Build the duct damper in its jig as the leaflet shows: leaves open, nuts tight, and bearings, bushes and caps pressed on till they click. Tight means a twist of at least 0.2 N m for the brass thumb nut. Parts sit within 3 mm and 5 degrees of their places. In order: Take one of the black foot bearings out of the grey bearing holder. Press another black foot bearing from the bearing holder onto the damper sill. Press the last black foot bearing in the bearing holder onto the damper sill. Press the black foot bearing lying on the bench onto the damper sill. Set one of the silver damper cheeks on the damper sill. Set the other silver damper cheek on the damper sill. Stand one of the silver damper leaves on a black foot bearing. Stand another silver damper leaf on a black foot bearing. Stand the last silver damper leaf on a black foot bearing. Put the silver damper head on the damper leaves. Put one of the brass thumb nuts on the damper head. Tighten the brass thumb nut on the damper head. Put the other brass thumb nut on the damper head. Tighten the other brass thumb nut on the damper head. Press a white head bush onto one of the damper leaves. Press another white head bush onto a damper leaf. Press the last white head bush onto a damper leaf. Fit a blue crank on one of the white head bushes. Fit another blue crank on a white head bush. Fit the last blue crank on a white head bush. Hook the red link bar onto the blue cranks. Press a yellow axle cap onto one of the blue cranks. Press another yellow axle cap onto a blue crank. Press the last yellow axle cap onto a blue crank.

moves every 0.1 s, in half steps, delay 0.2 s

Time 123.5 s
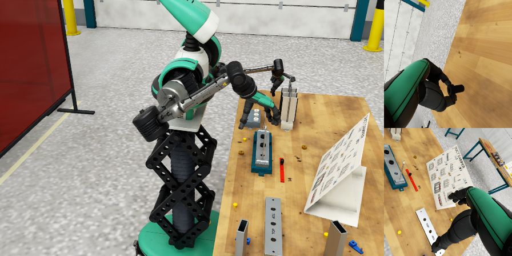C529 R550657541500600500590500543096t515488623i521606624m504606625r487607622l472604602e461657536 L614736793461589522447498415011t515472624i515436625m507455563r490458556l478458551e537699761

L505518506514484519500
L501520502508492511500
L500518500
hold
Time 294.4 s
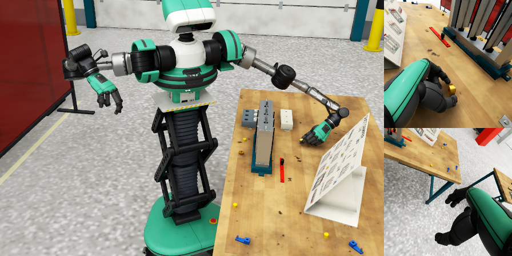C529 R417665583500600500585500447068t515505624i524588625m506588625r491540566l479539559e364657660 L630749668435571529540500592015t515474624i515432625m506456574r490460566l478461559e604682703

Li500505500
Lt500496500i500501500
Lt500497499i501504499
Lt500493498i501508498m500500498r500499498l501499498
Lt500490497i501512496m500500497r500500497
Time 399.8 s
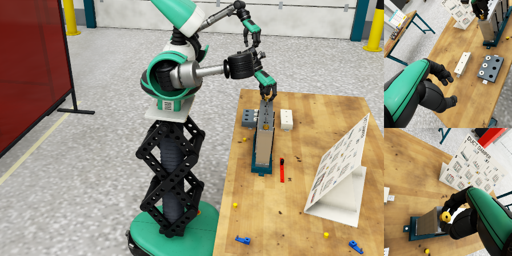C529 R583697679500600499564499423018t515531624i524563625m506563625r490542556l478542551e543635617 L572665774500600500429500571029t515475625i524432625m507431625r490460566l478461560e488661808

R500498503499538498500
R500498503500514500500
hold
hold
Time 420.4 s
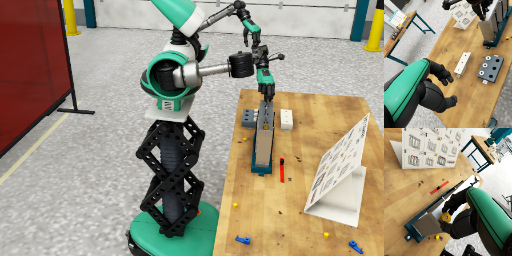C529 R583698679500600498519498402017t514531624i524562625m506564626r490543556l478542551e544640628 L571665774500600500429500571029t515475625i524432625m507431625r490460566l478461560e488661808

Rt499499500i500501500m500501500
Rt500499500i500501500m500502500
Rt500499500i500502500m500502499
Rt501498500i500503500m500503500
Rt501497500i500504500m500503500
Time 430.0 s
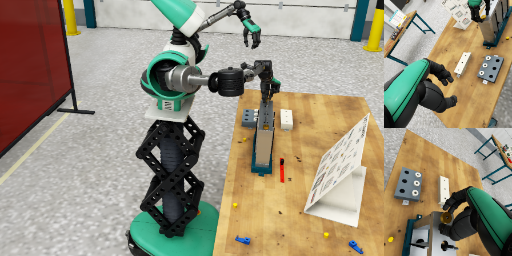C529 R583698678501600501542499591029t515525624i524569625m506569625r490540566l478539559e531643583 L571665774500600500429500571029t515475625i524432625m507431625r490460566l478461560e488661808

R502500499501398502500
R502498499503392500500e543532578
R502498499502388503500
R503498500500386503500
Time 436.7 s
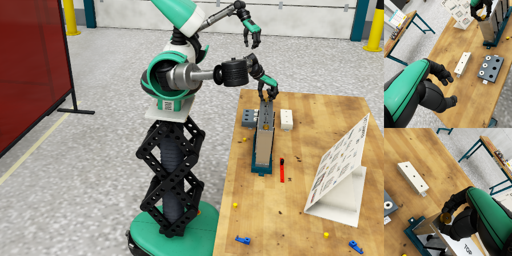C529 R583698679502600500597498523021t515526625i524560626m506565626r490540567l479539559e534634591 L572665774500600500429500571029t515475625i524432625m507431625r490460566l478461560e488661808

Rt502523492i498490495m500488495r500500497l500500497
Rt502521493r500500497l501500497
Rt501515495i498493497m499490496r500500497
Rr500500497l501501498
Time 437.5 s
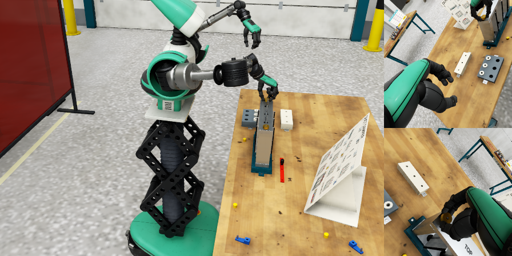C529 R583698679502600500597498523016t515530624i523559625m506563625r490540560l479540554e534634591 L572665774500600500429500571029t515475625i524432625m507431625r490460566l478461560e488661808

Rr500501498l500501498
Rr500501498
Ri498490496l500501499
hold
R499498498500502500500r499502499
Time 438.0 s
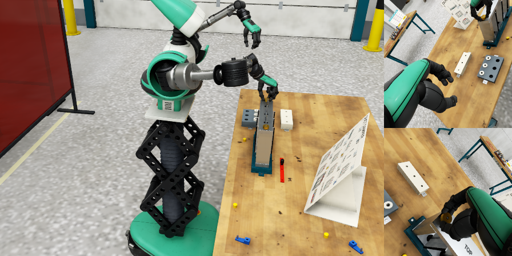C529 R583698679502600500597498523016t515530624i523559625m506563625r490542556l478541551e534634591 L572665774500600500429500571029t515475625i524432625m507431625r490460566l478461560e488661808

R499498498500512500500t502523492m499486494
R499498498500522500500
R500498497500526500500
R500498497499526498500
R500498497499528498500
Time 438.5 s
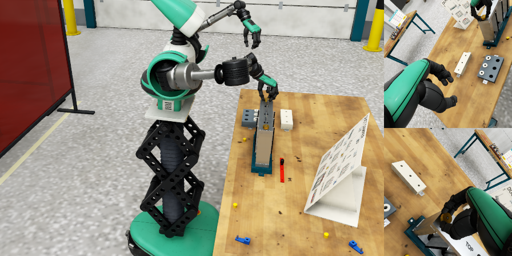C529 R583698679502600500600498508016t515531624i523559625m506563625r490543556l478542551e535634594 L572665774500600500429500571029t515475625i524432625m507431625r490460566l478461560e488661808

R500498497498528501500e509490526
R499498496498528501500
R499498496500528500500
R499498496500528500500
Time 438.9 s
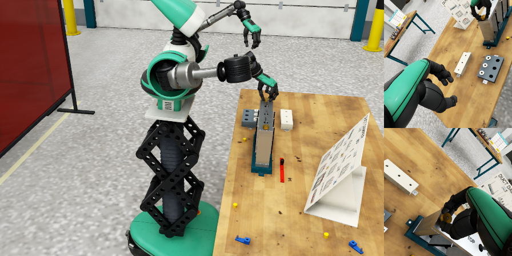C529 R583698679502600499599498488016t515531624i524559625m506563625r490543556l478542551e537633599 L572665774500600500429500571029t515475625i524432625m507431625r490460566l478461560e488660808

R499498496500528500500
R498498497499528498500
R498498497499528498500
R498498497498528501500e506494525
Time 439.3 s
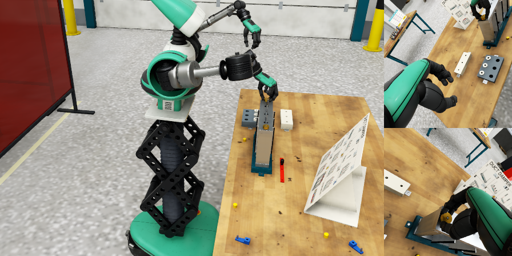C529 R583698679502600499596498471016t514531624i524559625m506564625r490543556l478542551e539633604 L572665774500600500429500571029t515475625i524432625m507431625r490460566l478461560e488660808

R498498494498526501500
R496498495500520500500
R496498495500514500500
R496498495500512500500t506522492m499484493
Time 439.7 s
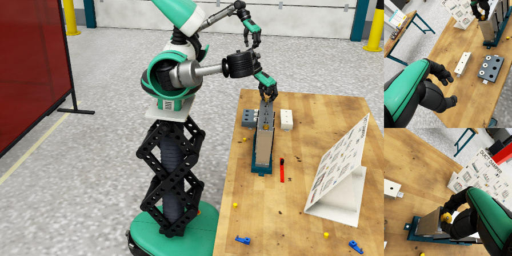C529 R583698679502600499589498455016t513531624i524558625m506564626r490543556l478542551e540633608 L572665774500600500429500571029t515475625i524432625m507431625r490460566l478461560e487660808

R496498495500510500500
R496498495498510501500
R496498495498510501500
R498498497500510500500
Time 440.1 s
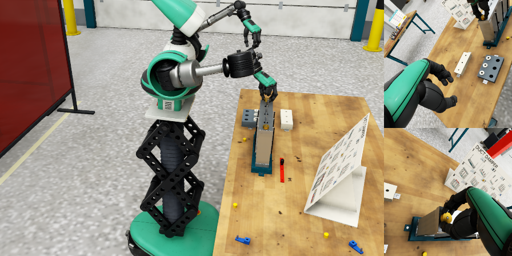C529 R583698679501600499586498448016t513531624i524559625m506564626r490543556l478542551e541633610 L572665774500600500429500571029t515475625i524432625m507431625r490460566l478461560e487660808

R496498495500510500500
R496496495500510500500
R496498495500510500500
R496498495500510500500t507523492i498492497m500484492
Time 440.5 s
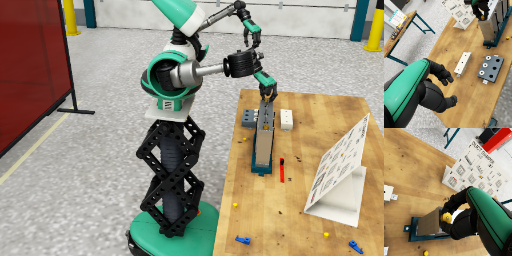C529 R583698679501600499582498443016t513531624i524558625m506564626r490543556l478542551e541633612 L572665774500600500429500571029t515475625i524432625m507431625r490460566l478461560e487660808

R496496495500510500500
R498496497498510501500
R498498497500510500500
R496496495500510500500
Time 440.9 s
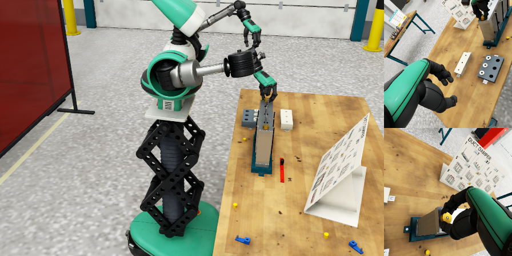C529 R583698679501600498578498438016t513530624i524558625m508564625r490543556l478542551e542634614 L572665774500600500429500571029t515475625i524432625m507431625r490460566l478461560e487660808

R496496495500510500500
R498498497500512500500t508523492m498483492
R496496498500510500500
R496496498500506500500
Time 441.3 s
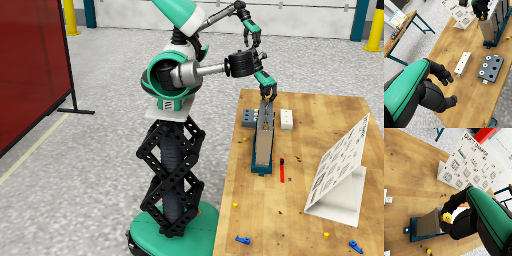C529 R583698679501600499574498432016t513530624i524558625m507564625r490543556l478542551e542634615 L572665774500600500429500571029t515475625i524432625m507431625r490460566l478461560e487660808

hold
hold
Rt509523491
R496496495500502500500
R494496495500508500500
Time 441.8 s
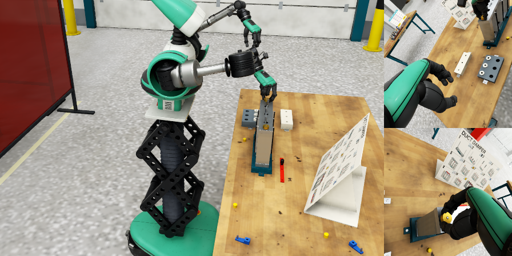C529 R583698679501600498572498431016t513530624i524558625m507564625r490543556l478542551e542635616 L572665774500600500429500571029t515475625i524432625m507431625r490460566l478461560e488660808

R494496495500514500500
hold
hold
hold
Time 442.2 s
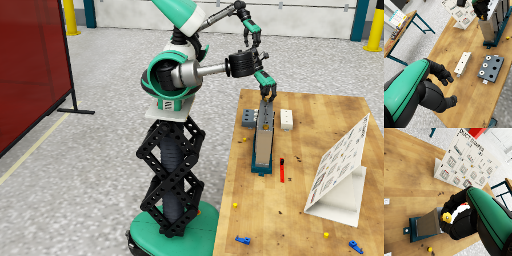C529 R583698679501600499568498427016t514530624i524559625m507564625r490543556l478542551e542635616 L572665774500600500429500571029t515475625i524432625m507431625r490460566l478461560e487660808

hold
R492496493498510501500
R491496492498514501500t509523491m498482491e499492508
R492496493500512500500e499494506
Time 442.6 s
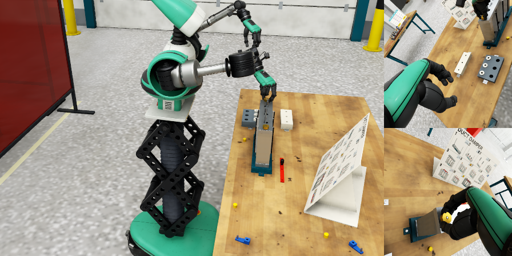C529 R583698679501600498567498425016t514530624i524559625m507564625r490543556l478542551e542635617 L572665774500600500429500571029t515475625i524432625m507431625r490460566l478461560e487660808

hold
Rt509523492m500485493
hold
R498498497500500500500
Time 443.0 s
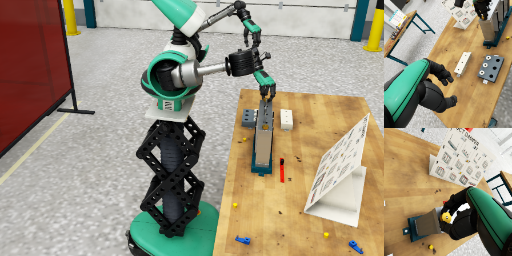C529 R582698678501600498563498423016t515530624i524559625m505562624r490543556l478542551e542634618 L572665774500600500429500571029t515475625i524432625m507431625r490460566l478461560e488660808

hold
R496498498
hold
Rt506520493i498492497m499487494
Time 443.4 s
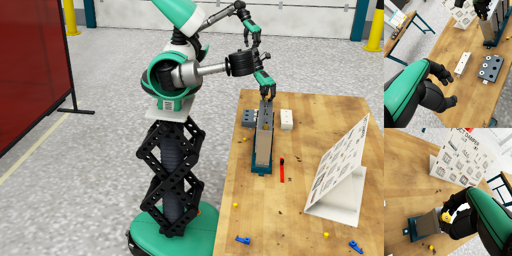C529 R582698678501600499564498423016t516530624i525560625m506562625r490543556l478542551e542634618 L572665774500600500429500571029t515475625i524432625m507431625r490460566l478461560e488660808

Rt503509498i499496499m499494498
Rt500499500i500501500m501500500
Rt500499500m501501500
Rt501498500i499502500m500501500
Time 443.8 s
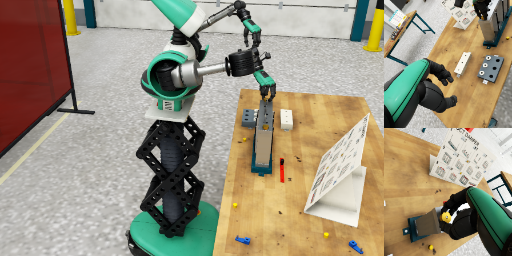C529 R582698678501600499564498423018t515529624i525561625m506564625r490543556l478542551e542634618 L572665774500600500429500571029t515475625i524432625m507431625r490460566l478461560e488660808

Rt501498500i499501500m500501500
Rt500496500i499504500m500504500
Ri499505499r500499502l500499501
Ri499505499r500498506l501498505
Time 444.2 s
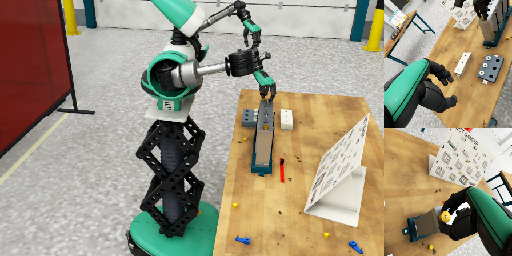C529 R582698678501600498563498423024t516527624i525565626m507566625r490543556l478542551e542634618 L572665774500600500429500571029t515475625i524432625m507431625r490460566l478461560e488660808

Ri499503500r500499504l500499504
Ri499500500r500499506l501498504
Ri500499500r500499505l501498503
Ri500499500l501499503
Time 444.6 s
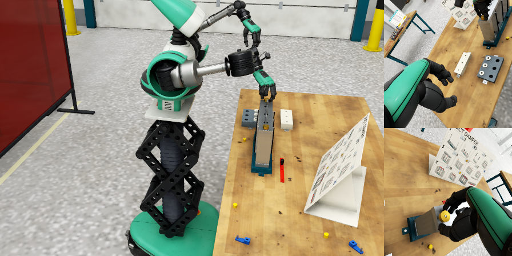C529 R582698678501600498563498423030t516525624i524570625m507569625r490541561l478540556e542634618 L572665774500600500429500571029t515475625i524432625m507431625r490460566l478461560e488660808

Rr500500502
hold
Rr500500501l500501501
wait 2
R500492497 L500506493500506500500t500504500i500496500m500497500
R499482496 L501516484500514500500
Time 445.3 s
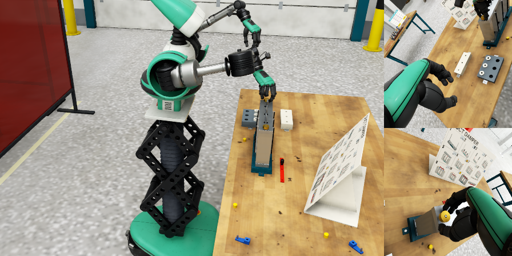C529 R582698678501600498563498423029t516525624i524569625m507569625r490540566l479539559e542634618 L572665774500600500429500571029t515475625i524432625m507431625r490460566l478461560e488660808

R499468496 L502532469500528500500
R497458492e489466496 L502544456500540500500
R492448479500494500500e479446478 L505558444500552500500
R485442464500486500500e474450455 L505570434499560498500
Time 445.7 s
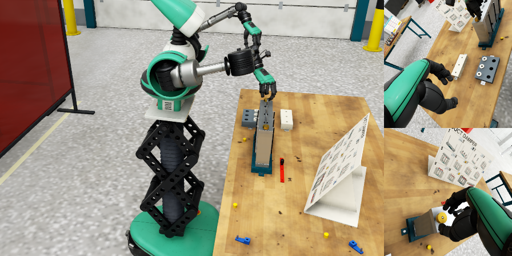C529 R582693677501600499563498423029t516525624i524569625m507569625r490540566l479539559e541631616 L572670769500600500441500580036t515479625i524428626m507428625r490460566l478461560e489660808

R477442440498480501500e460448427 L504574429497564500500
R468448421500474503500e445448407 L505574426498564501500
R462452406501468502500e432464386 L506574428500564500500
R460454400501466502500e422488376 L506574428499566498500
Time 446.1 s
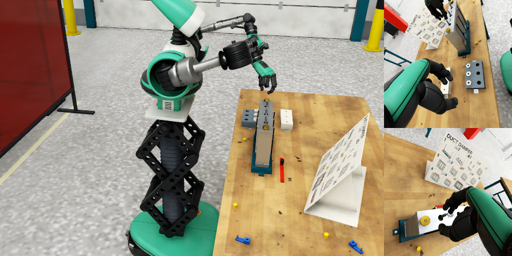C529 R578681668501600498572498430029t516525624i524569625m507569625r490540566l479539559e533619602 L573685755500600500481500598037t515479625i524428626m507428625r490460566l478461560e499656808

R459456398501466502500e412506376 L506574428499566498500
R457458400500466503500e401522382 L504576429500564500500
R460460400500464503500 L504574429499564498500
R459470398500464503500 L504574429499566498500
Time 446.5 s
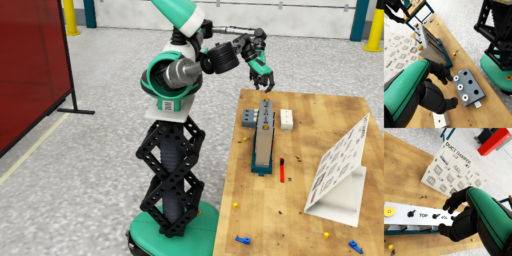C529 R569672647501600499587499451029t516525624i524569625m507569625r490540566l479539559e514619575 L575701740499600500530500595037t515479625i524428626m507428625r490460566l478461560e517650803

R456476395501466502500 L507572430499566498500
R455486394501466502500 L505574431499564498500e598500424
R457494392500466503500 L505574434499560498500e587508419
R455498391500464503500 L505572441499554498500e574516419
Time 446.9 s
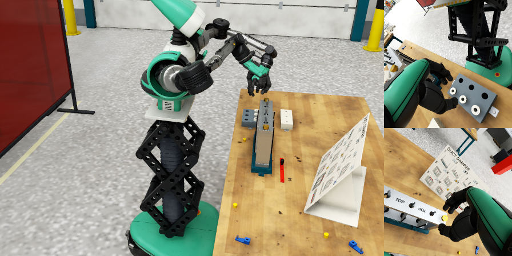C529 R561665624501600500597499475029t516525624i524569625m507569625r490540566l479539559e487634556 L576717725500600500571500570037t515479625i524428626m507428625r490460566l478461560e539649789

R454500392500464503500 L504566455500542500500
R455500394500464500500 L502556469500530500500
R457500392500464500500 L501540484499516498500
R457498392500464503500 L499524496
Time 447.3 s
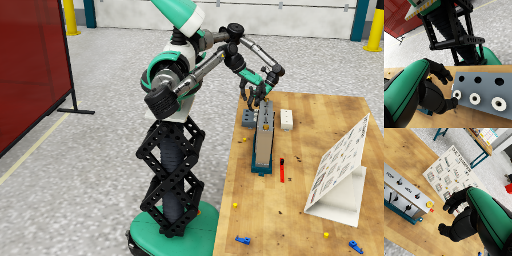C529 R551665601501600500600499501029t516525624i524569625m507569625r490540566l479539559e461652553 L577732713499600501591501540037t515479625i524428626m507428625r490460566l478461560e552653774

R457498392500464503500e450544517 L500510500
R457500397500466503500
R464500409500470500500 L500500500500500500500
R472500426498474501500
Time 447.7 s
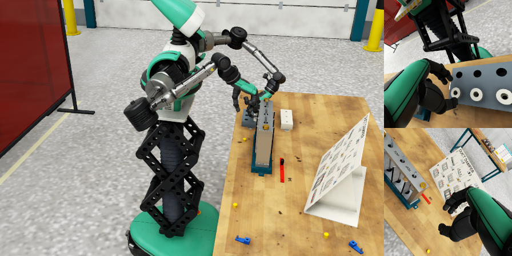C529 R542665577501600500596499527029t516525624i524569625m507569625r490540566l479539559e448662557 L577737712500600500593500536037t515479625i524428626m507428625r490460566l478461560e553655773

R480500450498482501500
R488498471498490501500
R494498489
hold
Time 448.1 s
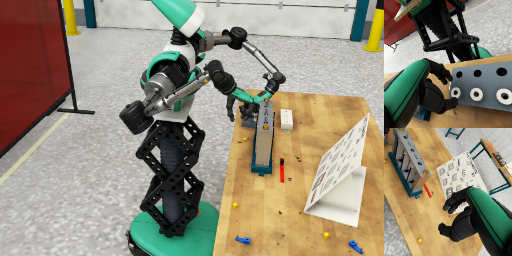C529 R537665563501600500591499542029t516525624i524569625m507569625r490540566l479539559e446663558 L577737712500600500593500536037t515479625i524428626m507428625r490460566l478461560e553655773

R500500500
hold
L500500500
L501502502
L503506500
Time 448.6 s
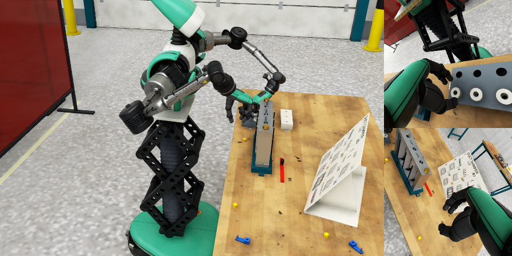C529 R536665562500600500590500543029t516525624i524569625m507569625r490540566l479539559e446663558 L577737712500600500593500536037t515479625i524428626m507428625r490460566l478461560e553655773

L503512500
L504518499
L503520500
L502518499
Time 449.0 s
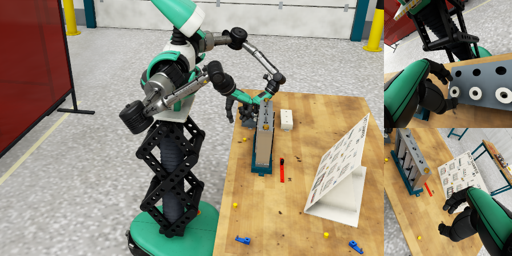C529 R536665562500600500590500543029t516525624i524569625m507569625r490540566l479539559e446663558 L578739712500600500593500536037t515479625i524428626m507428625r490460566l478461560e553656772

L500512500
L500506500
hold
L500500500
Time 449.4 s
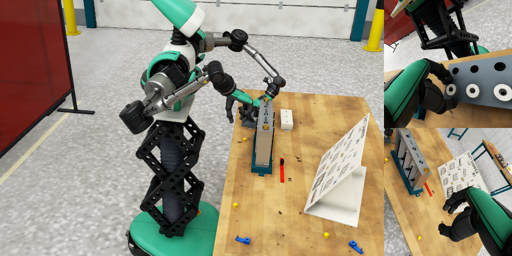C529 R536665562500600500590500543029t516525624i524569625m507569625r490540566l479539559e446663558 L578743712500600500593500536037t515479625i524428626m507428625r490460566l478461560e553658771

Lt500496500i500503500m500503500
Lt500493500i500506500m500505500
hold
Lt501499500i500506500m500505500
Li500506500m500505500
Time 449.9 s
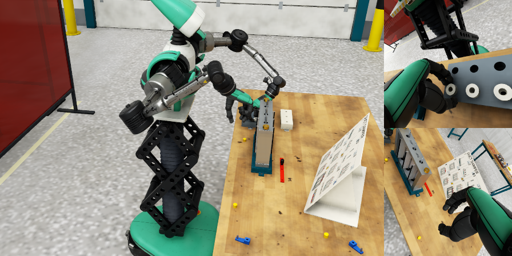C529 R536665562500600500590500543029t516525624i524569625m507569625r490540566l479539559e446663558 L578743712500600500593500536030t514477625i524431626m507431625r490460566l478461560e553658771

Li500506500m500505500
Li499506500m500505500
Li499502500m500505500
Lt501495499i499503499m500501500
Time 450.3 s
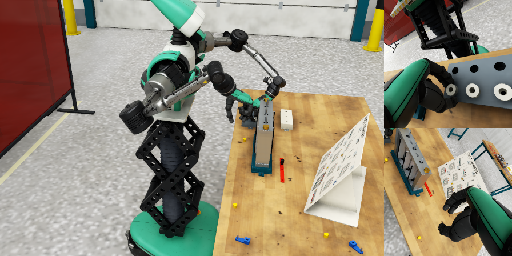C529 R536665562500600500590500543029t516525624i524569625m507569625r490540566l479539559e446663558 L578743712500600500593500536025t514478625i524437626m507437625r490460566l478461560e553658771

Lt501490498i499504498m499501498r500500499l501500499
Lt502486497i499506498m499503498r500500497l501500497
Lt502484497i499507498m500505498
Lt503485497r500500497l501500497
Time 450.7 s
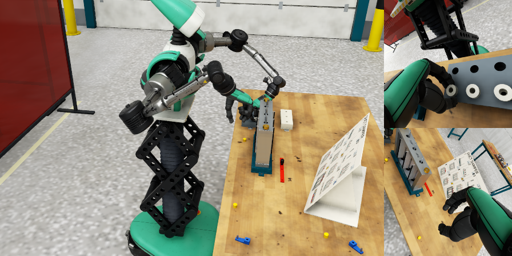C529 R536665562500600500590500543029t516525624i524569625m507569625r490540566l479539559e446663558 L578743712500600500593500536024t514477625i524438626m506438625r490460565l479461559e553658771

Li499508498r500500497
Lt503486497r500500497l500500498
Lr500500497l500500498
Lr500499497l500500498
